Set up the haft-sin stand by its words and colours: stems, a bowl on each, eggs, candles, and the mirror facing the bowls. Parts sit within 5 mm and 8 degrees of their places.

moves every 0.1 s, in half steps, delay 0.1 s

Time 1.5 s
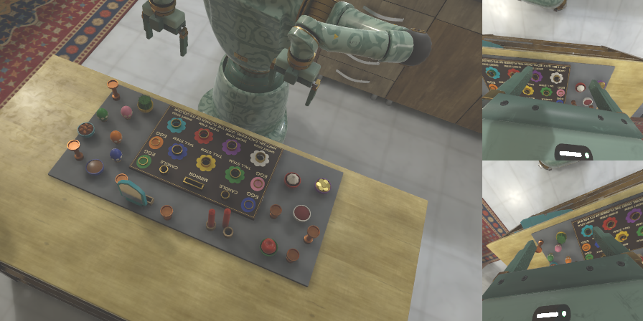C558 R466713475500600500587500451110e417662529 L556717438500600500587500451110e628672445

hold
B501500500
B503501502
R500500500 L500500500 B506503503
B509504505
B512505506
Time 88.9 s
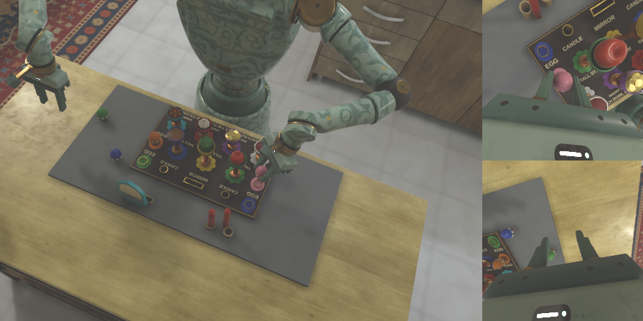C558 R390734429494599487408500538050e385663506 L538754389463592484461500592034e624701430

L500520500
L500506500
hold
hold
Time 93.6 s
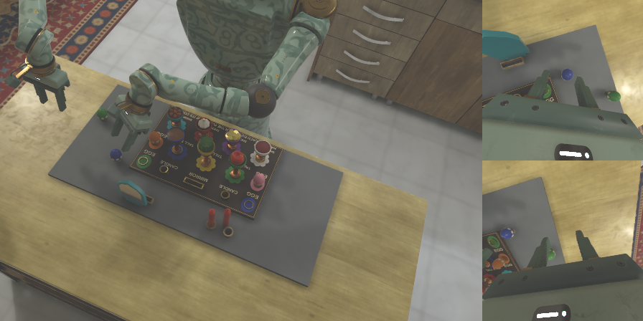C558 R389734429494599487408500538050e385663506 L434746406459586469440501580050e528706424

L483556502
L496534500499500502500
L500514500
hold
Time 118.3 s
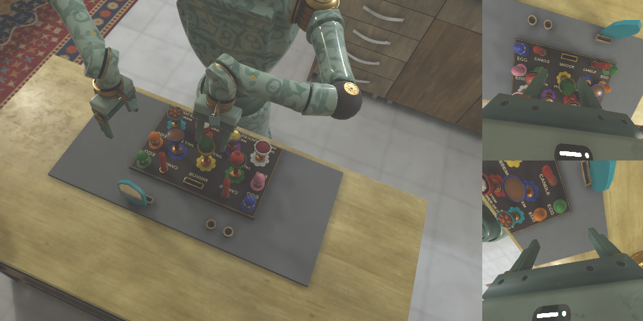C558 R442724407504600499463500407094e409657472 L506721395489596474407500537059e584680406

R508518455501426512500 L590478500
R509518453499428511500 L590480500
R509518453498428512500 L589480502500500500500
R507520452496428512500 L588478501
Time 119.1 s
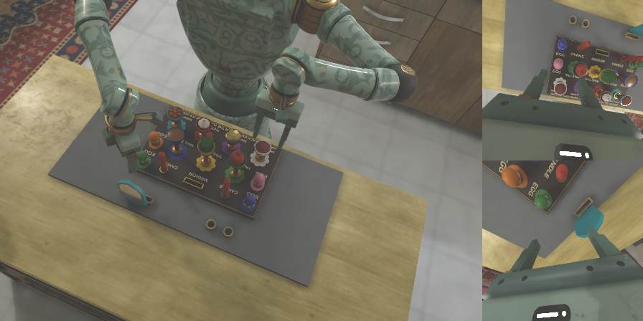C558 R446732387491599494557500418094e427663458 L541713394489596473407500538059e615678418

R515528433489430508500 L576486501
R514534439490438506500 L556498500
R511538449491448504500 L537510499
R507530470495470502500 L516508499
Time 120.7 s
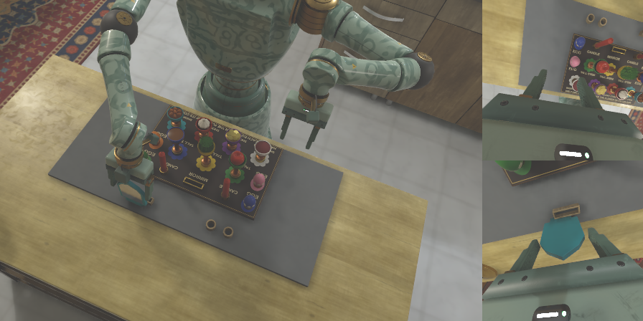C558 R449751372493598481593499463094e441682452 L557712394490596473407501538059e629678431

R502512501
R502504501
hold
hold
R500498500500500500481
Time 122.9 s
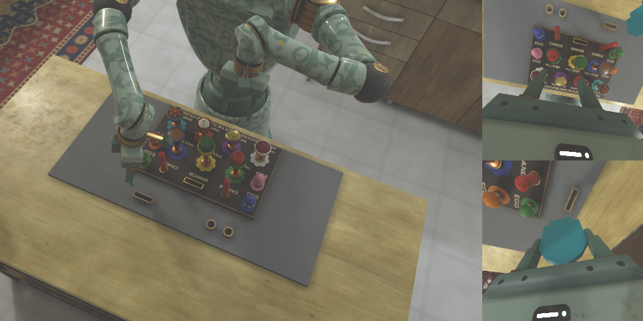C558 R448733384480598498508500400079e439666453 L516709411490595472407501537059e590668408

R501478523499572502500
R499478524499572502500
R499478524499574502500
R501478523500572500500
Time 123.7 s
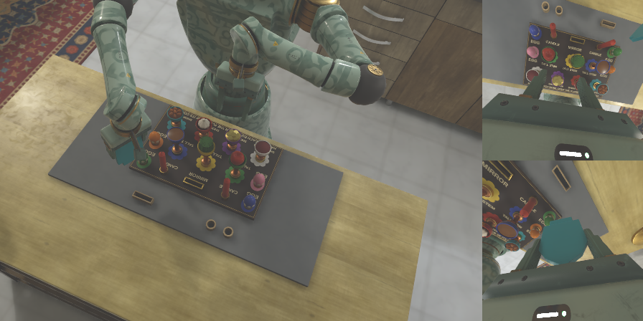C558 R448724393489598517417500444079e438662454 L515710411490595472407501537059e590669408

R503476524499572502500
R503474524502572501500
R503472524500572500500
R502472526500568500500
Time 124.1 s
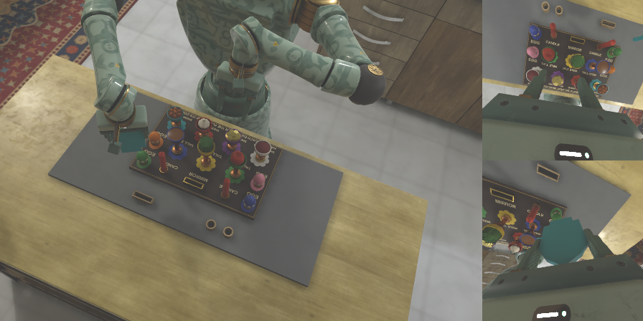C558 R449719398499598521400500493079e432659457 L515710411490595472407501537059e590669408

R503474529500564500500
R502486526500550500500
R501498519500532500500e477488513
R502504510500516500500e491494504
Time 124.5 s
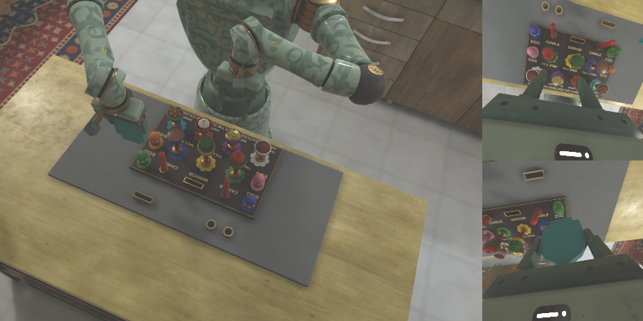C558 R449715403507598520405500531079e425657461 L515710411490595472407501537059e590669408

R501500503
hold
hold
B500501500
B500507500
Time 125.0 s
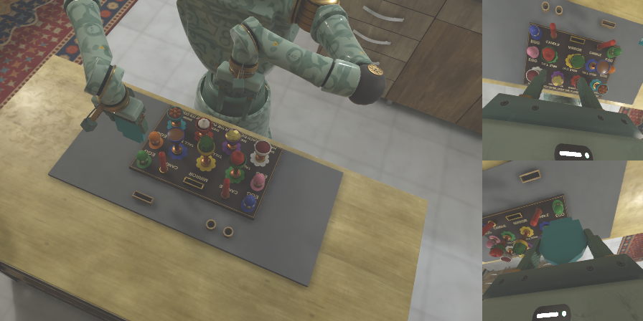C558 R449715404508598519407500538079e424656462 L515710411490595472407501537059e590669408

B500519499
B501533499
B501544499
L505500498502500501500 B501552499
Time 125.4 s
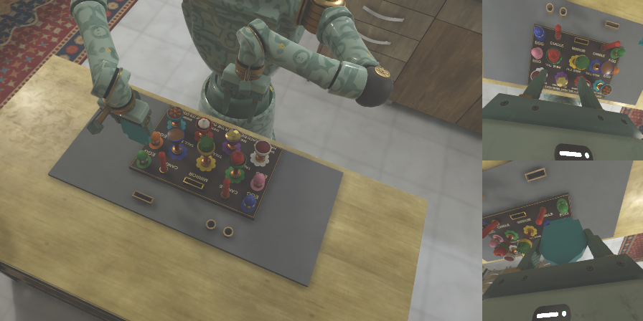C558 R455715401508598519407501538079e430656459 L521710409490595472407501538059e596669405

B501556498
B501556498
B501550499
B501542499
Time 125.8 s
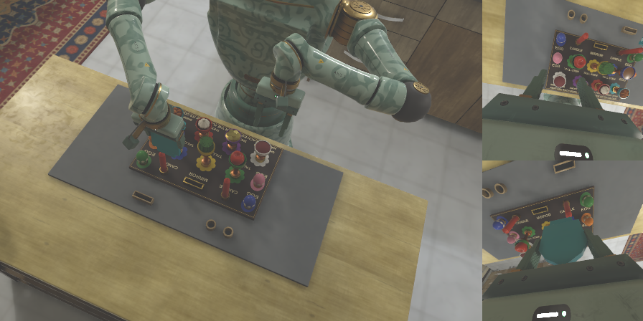C558 R479715391508598519408500538079e456656449 L544710398489596473407500538059e621669394

B501530499
B501517500
hold
hold
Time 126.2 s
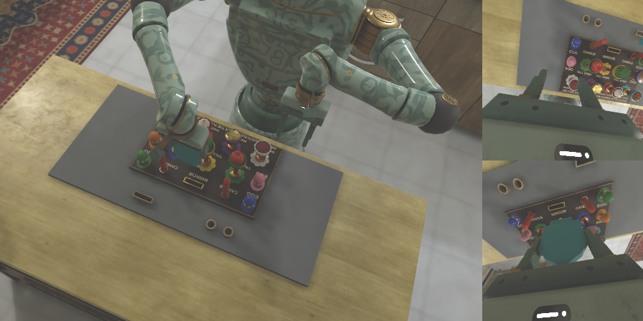C558 R489715387508598519408500538079e464656445 L554710394489596473408500538059e629669390

hold
hold
hold
R509504500
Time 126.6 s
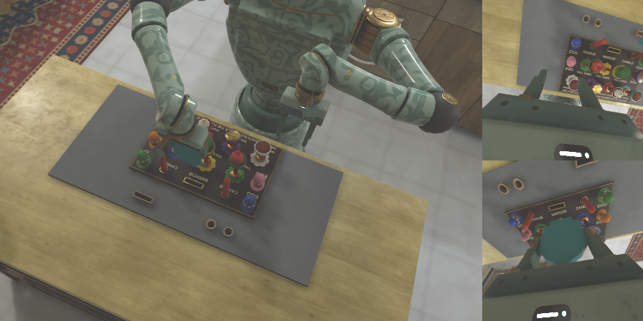C558 R488715387508598519408500538079e463656446 L554710394489596473408501538059e629669390

R514514498
R514544498
R509572500
R504590502
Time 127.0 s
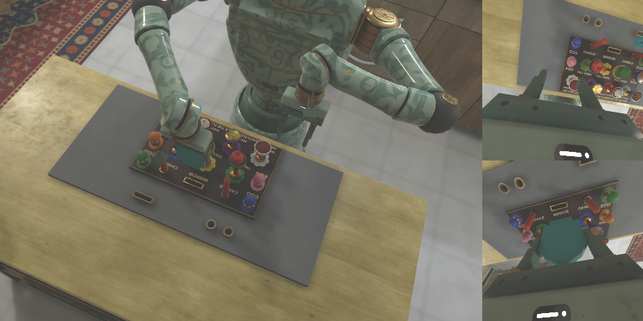C558 R491720387508598519408500538079e464658444 L554710394489596473408501538059e629669390

R502592501500500500500
R502572501
R502548501
R501526503
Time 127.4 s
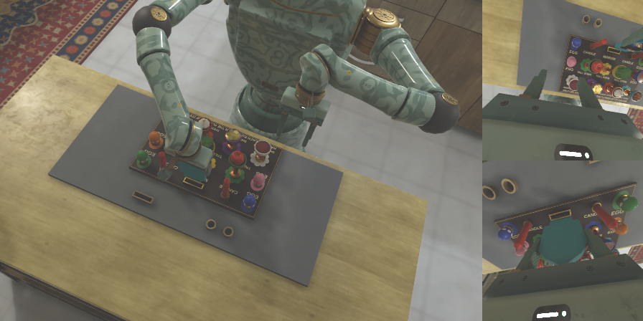C558 R491739386508598520408500538079e464670442 L554710394489596473408501538059e629669390

R501512503
hold
hold
hold
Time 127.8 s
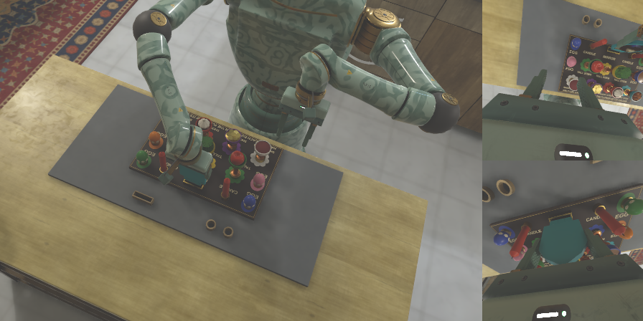C558 R491742387508598519408500538079e463671442 L554710394489596473408501538059e629669390

hold
R501504503500498500500
R503510504499496497500
R503514504499496497500
R501514503498498499500
R499520502
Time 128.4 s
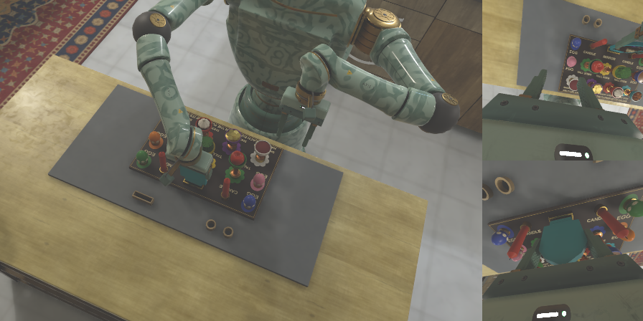C558 R491744387509598519407501536079e463673442 L554710394489596473408501538059e629669390

R500526500
R500524500
R502514501
R501506503
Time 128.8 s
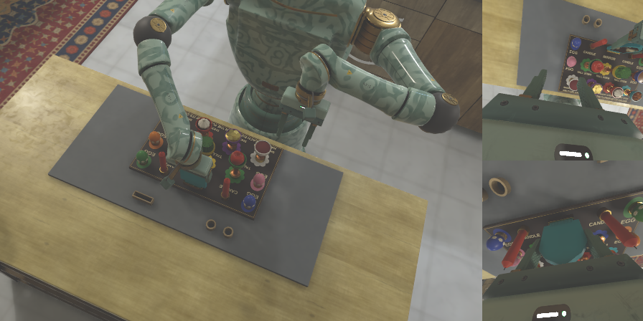C558 R491749387508598519407501536079e463675442 L554710394489596473408501538059e629669390

hold
hold
hold
R499500502500500500515
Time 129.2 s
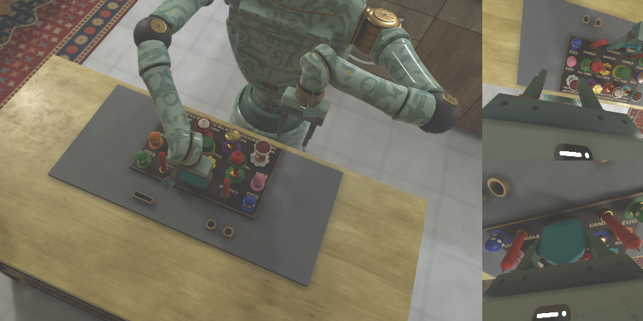C558 R491750387508598519407501536079e463675442 L554710394489596473408501538059e629669390

hold
hold
hold
R502486501
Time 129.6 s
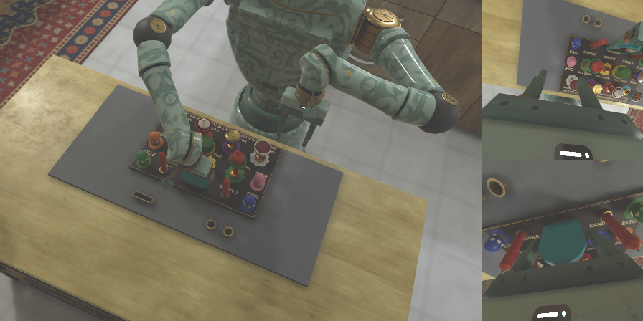C558 R491750387508598519407501536094e463676442 L554710394489596473408501538059e629669390

R500462500
R497438510497500501500
R492422528494500503500
R488418548486500506500
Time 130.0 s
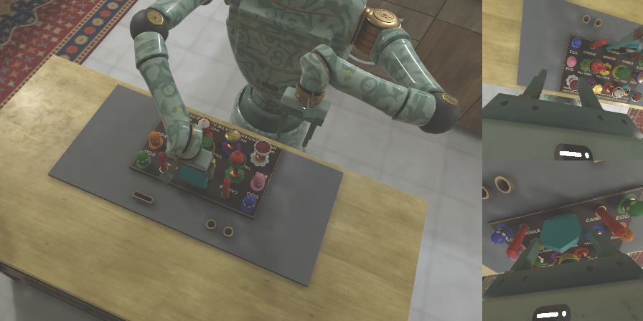C558 R491741388508598517407501536094e461671443 L554710394489596473408501538059e629669390

R482418565477502509500
R479420575472502510500
R480422577472502510500
R485438569477502509500
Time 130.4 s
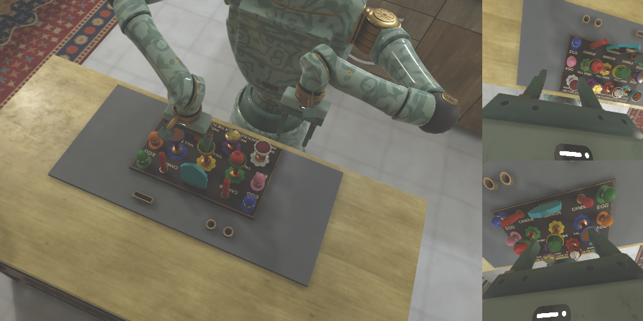C558 R487722404500600498407501537094e444654461 L554710394489596473408501538059e629669390

R488466553486500506500
R492488532494500503500
hold
R500500504
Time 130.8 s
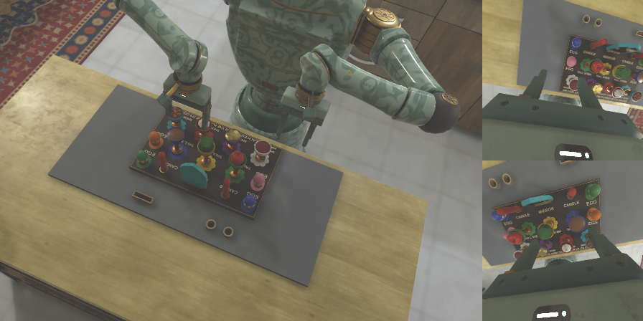C558 R485718411497599490407500537094e439651469 L554710394489596473408501538059e629669390

hold
hold
hold
hold
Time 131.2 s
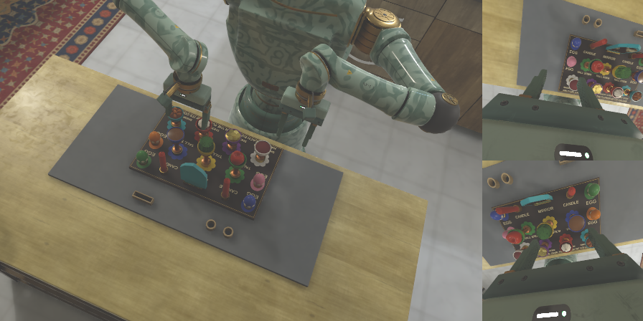C558 R485718411497600491407500537094e439651469 L554710394489596473408501538059e629669390

hold
hold
hold
hold
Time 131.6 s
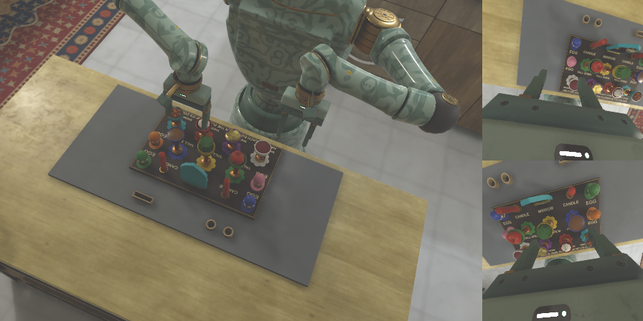C558 R485718411497600491407500537094e439651469 L554710394489596473408501538059e629669390

hold
hold
hold
hold
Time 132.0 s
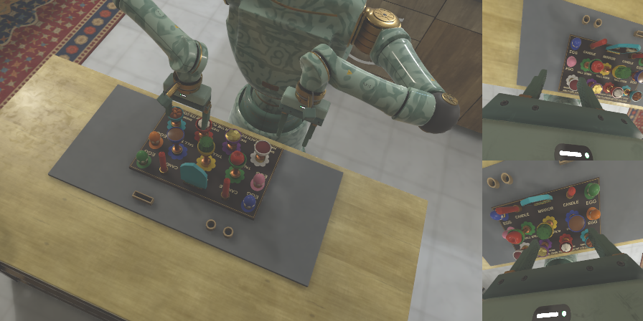C558 R485718411497600491407500537094e439651469 L554710394489596473408501538059e629669390

hold
hold
hold
hold
